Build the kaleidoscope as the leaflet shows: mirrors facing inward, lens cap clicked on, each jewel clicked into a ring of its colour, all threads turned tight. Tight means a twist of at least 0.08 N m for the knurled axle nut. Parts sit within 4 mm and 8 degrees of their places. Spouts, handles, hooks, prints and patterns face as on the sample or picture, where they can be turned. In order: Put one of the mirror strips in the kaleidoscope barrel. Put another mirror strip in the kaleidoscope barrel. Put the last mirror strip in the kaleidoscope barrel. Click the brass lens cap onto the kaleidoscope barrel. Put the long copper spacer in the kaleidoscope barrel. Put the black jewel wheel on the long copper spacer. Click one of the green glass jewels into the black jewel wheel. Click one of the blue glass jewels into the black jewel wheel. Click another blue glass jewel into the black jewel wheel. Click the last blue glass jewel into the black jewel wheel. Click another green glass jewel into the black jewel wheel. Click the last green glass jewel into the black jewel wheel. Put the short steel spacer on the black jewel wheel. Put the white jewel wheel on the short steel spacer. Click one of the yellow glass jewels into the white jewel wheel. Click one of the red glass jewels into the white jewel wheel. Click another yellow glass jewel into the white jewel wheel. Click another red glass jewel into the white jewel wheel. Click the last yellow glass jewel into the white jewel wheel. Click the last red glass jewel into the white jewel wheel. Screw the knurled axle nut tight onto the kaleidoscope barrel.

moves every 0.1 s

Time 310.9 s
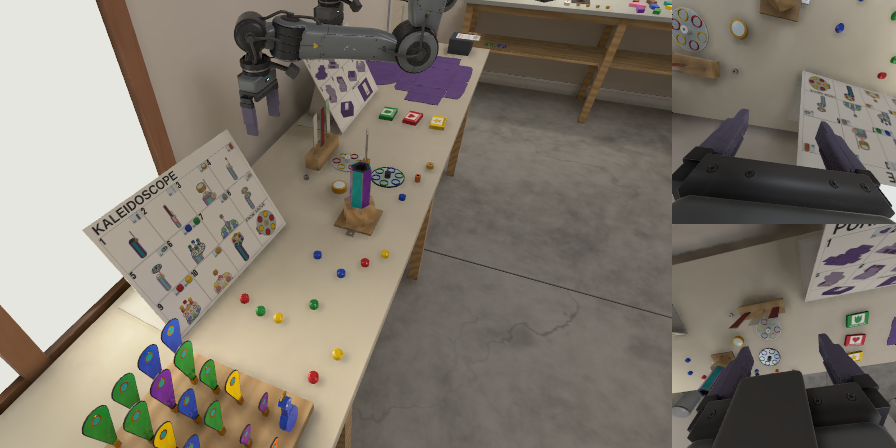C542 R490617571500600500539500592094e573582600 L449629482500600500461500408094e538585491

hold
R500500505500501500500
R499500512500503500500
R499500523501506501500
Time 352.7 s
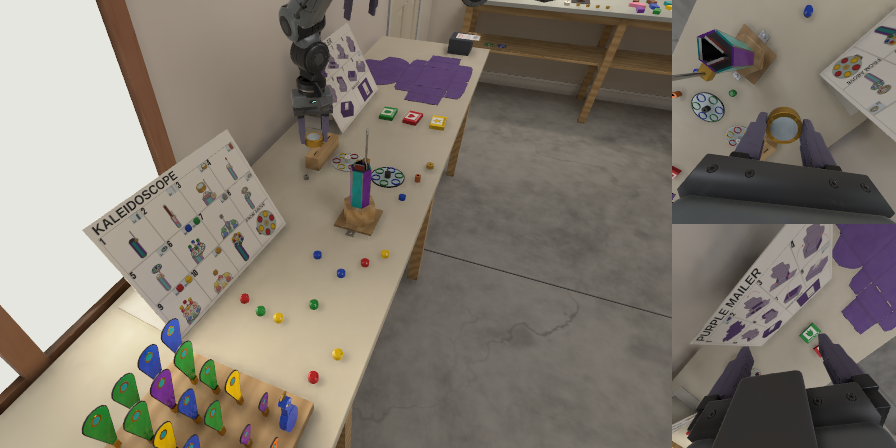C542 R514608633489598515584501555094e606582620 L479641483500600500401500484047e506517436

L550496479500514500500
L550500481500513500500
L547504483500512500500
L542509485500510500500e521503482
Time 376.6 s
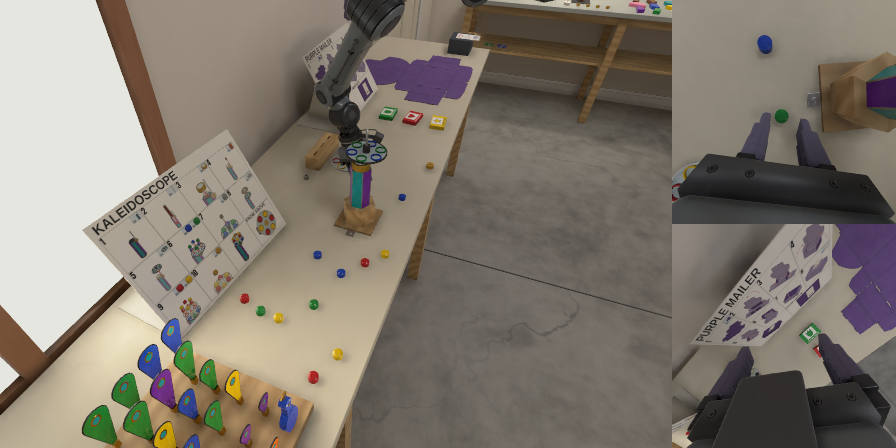C542 R514608633489598515584501555094e606583620 L515690500527594479439500421038e514563479

hold
hold
L503507500
L507514500
L508515499
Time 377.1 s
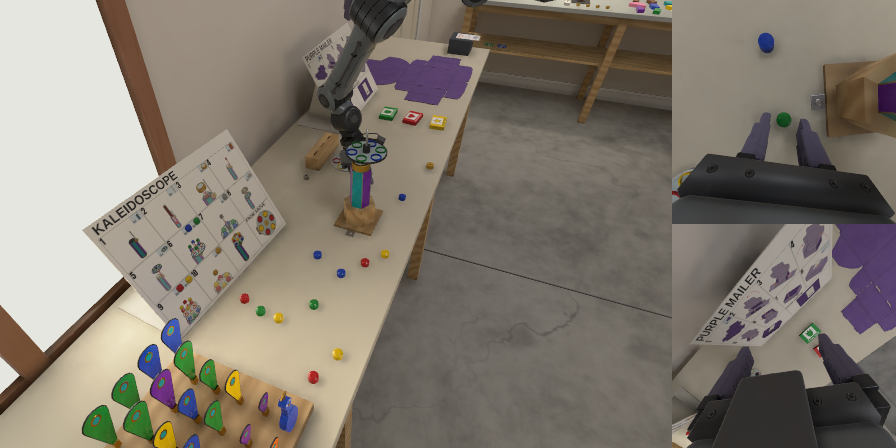C542 R515608633489598515584501555094e606583620 L516694500527594479439500421038e516565481

L504511498
hold
hold
L500500499500500500462
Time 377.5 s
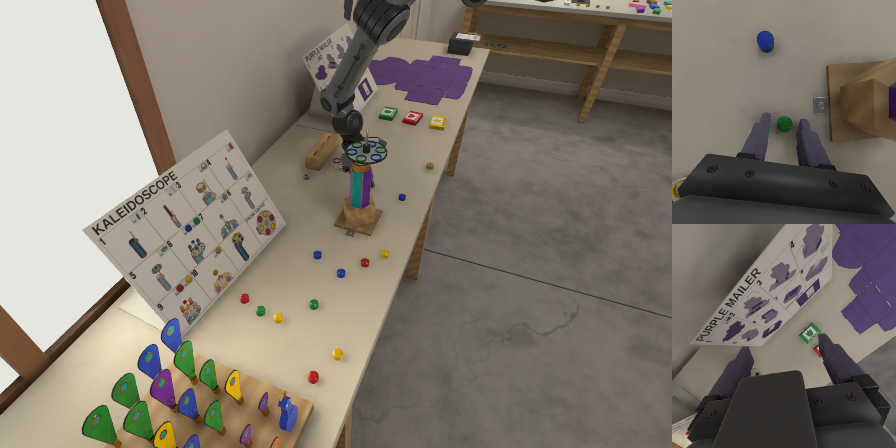C542 R515608633489598515584501555094e606583620 L517696500527594479439500421038e518566483

hold
hold
hold
hold
hold
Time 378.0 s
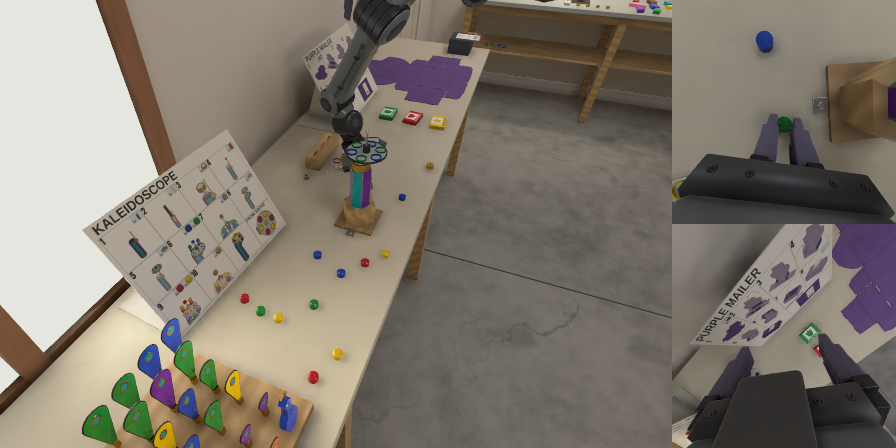C542 R515608633489598515584501555094e606583620 L517696500527594479439500421020e518566483

L501499500
L501493500
L500485500
L498474500e484483479
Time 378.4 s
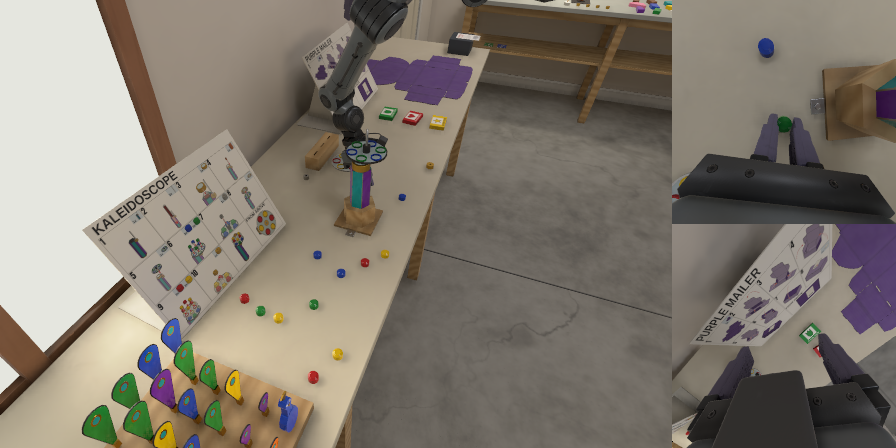C542 R515608633489598515584501555094e606583620 L517691500527594479439500421020e516564479

L499464500e482477474
L500457499
L501455500
L500454500
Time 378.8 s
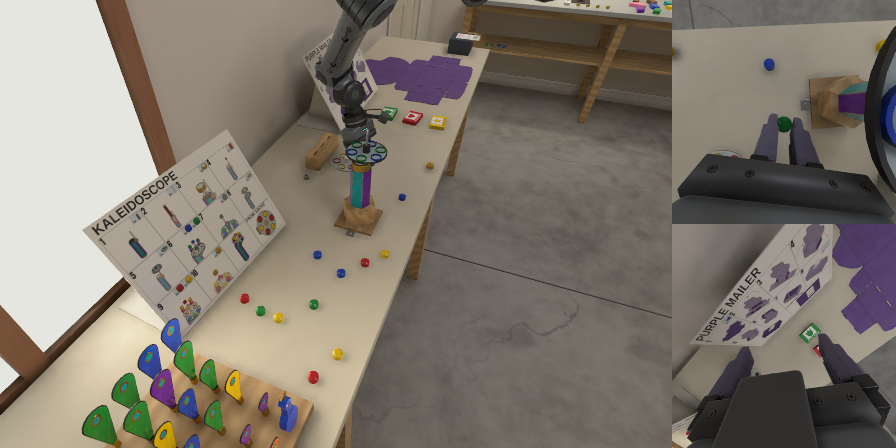C542 R515608633489598515584501555094e606583620 L517672500526594479439500421020e509554467

L500453500
L500453500e490476481
L500454500
L500457500e491477487
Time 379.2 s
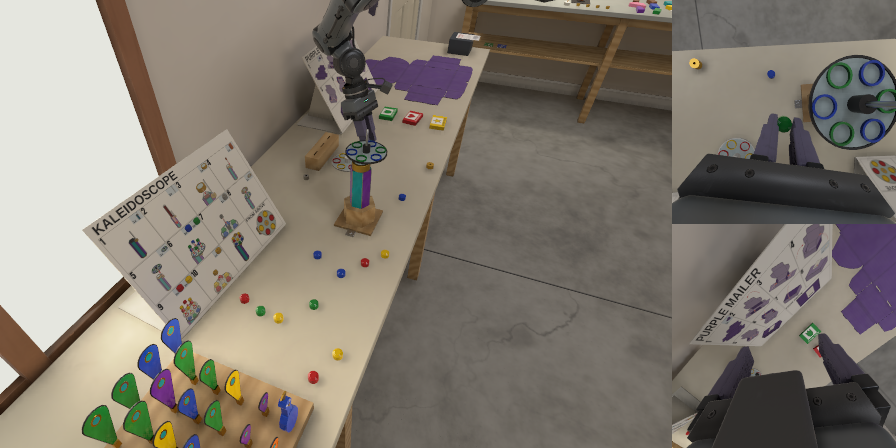C542 R514608633489598515584501555094e606583620 L517651500526594479439500421020e505543457

L500461500e489475492
L500470500e489477497
L500481500e492483500
L501491500e496491500
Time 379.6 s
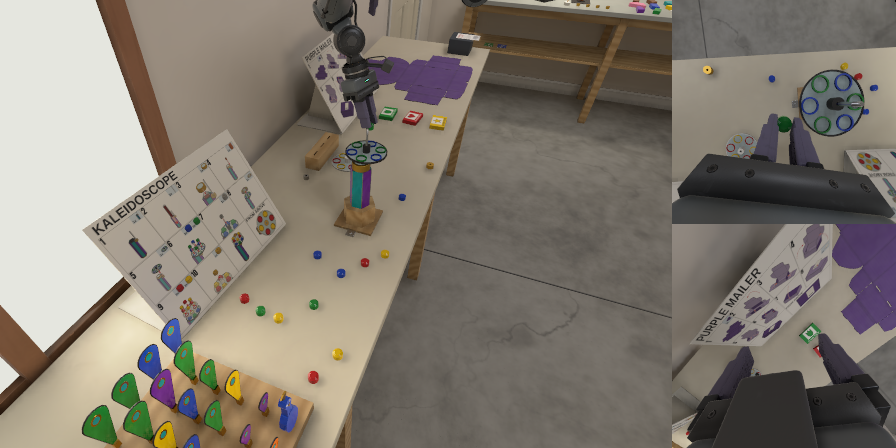C542 R514608633489598515584501555094e606583620 L517640500527594479439500421020e501534454

Le498496501
hold
hold
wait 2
B497502500
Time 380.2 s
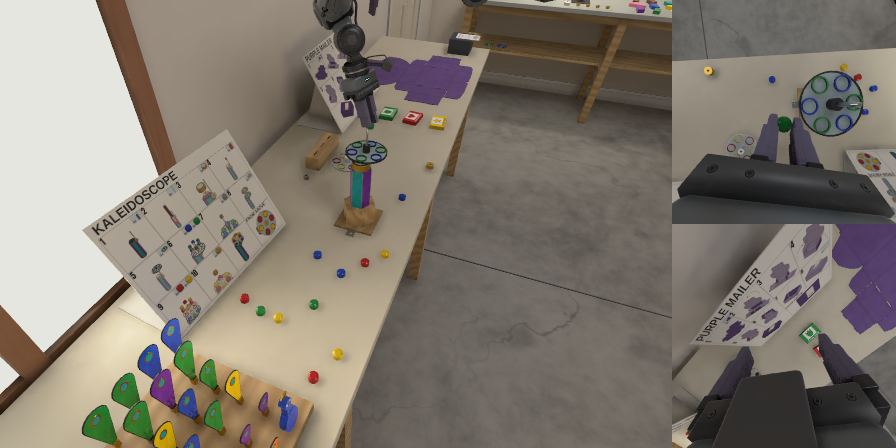C542 R515608633489598515584501555094e606583620 L517639500527594479439500421020e500533455

B488508500
B475515500
B463522500
B455527500
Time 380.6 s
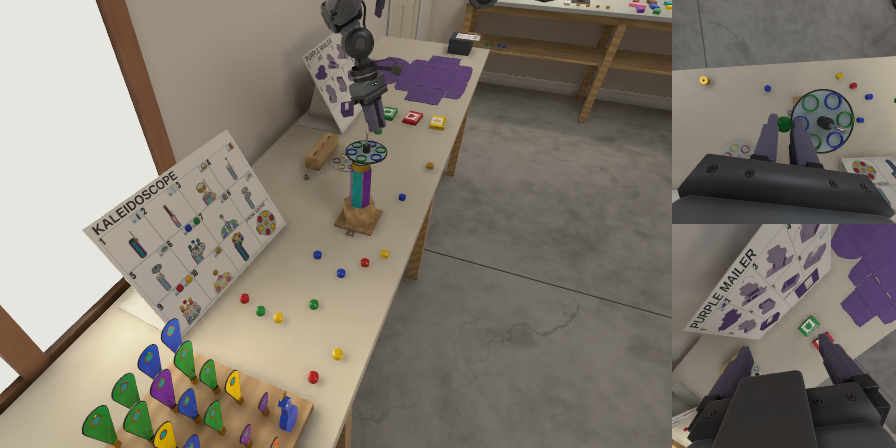C542 R521608624489598515584501555094e612583611 L524639491527594479439500421020e507533446

B452529500
B454528500
B459525500
B468519500
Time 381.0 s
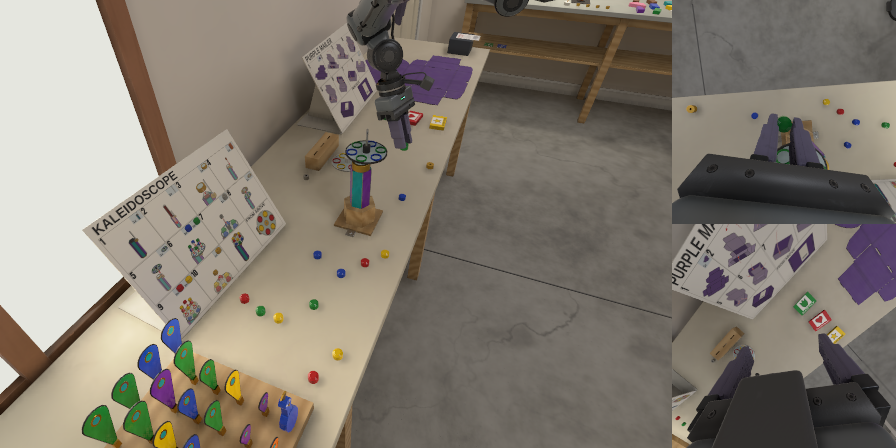C542 R535608604489598515584501555094e626583591 L538640471527594479439500421020e521533426

B480511500
B492504500
hold
hold
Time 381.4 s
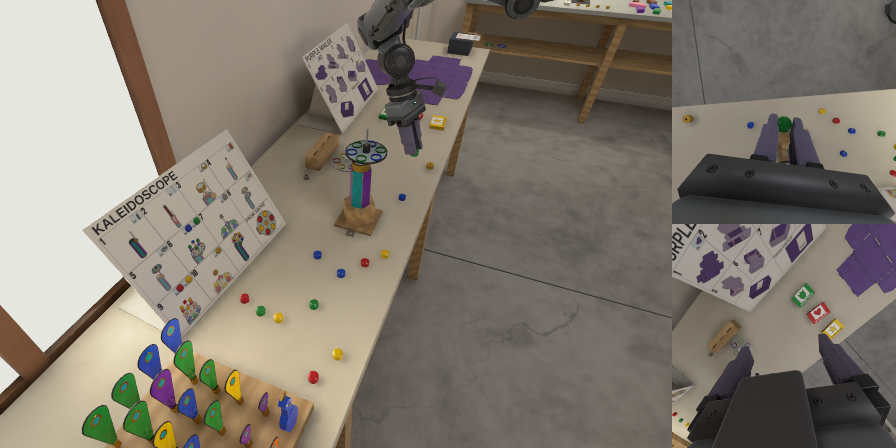C542 R539608599489598515584501555094e630583587 L542640466527594479439500421020e525533421

hold
hold
L500499500
L497496502500502500500
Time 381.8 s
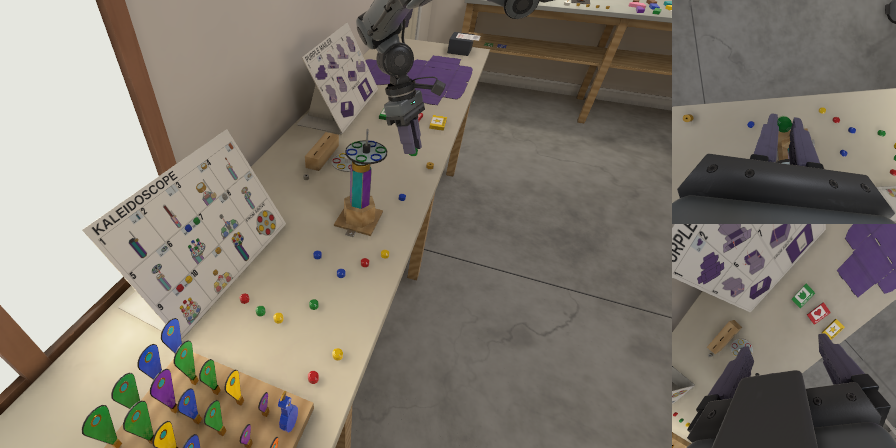C542 R539608600489598515584501555094e630583587 L541639467527594479439500421020e525533422

L494493504500506500500e493492508
L489490508500510500500e488487516
L485488510500514500500e486484522
L483489512500516500500e486484526
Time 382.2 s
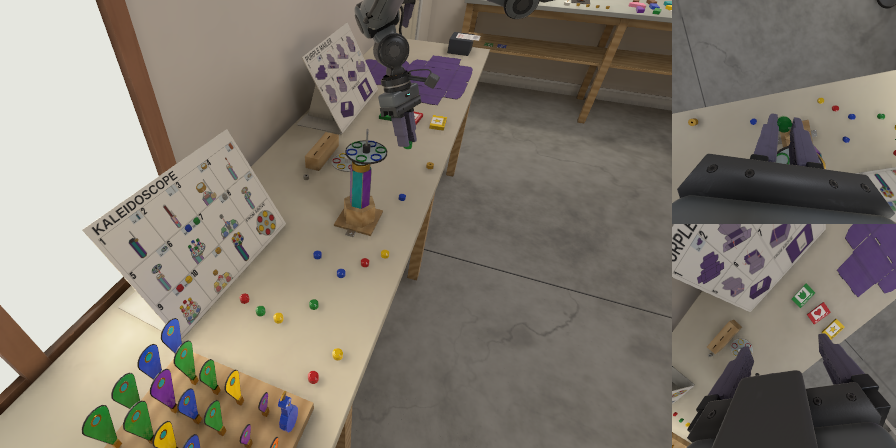C542 R539608600489598515584501555094e630583587 L537635470524594475428500431020e521528428

L481493512499517500500e487485528
L481499512499517500500e489488530
L481504513500517500500e492493529
L482509513500517500500
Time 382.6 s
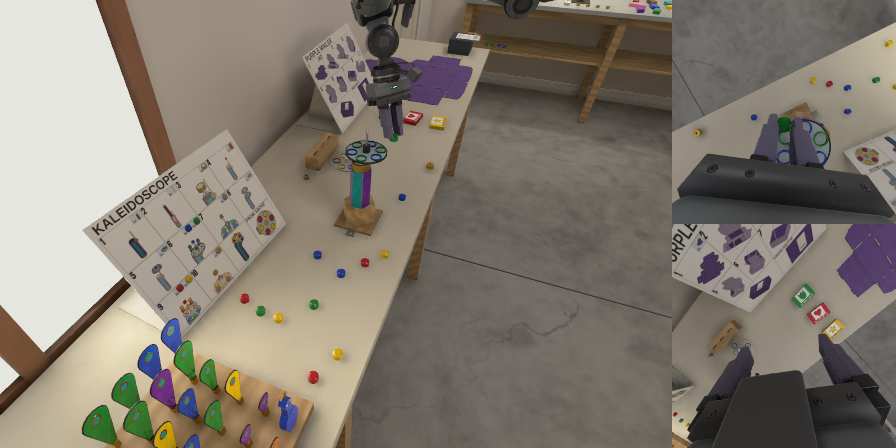C542 R539608600489598515584501555094e630583587 L529634475516594470412500452020e516523440

L483511511500515500500
L488512508500511500500
L493511505500507500500
L497508503
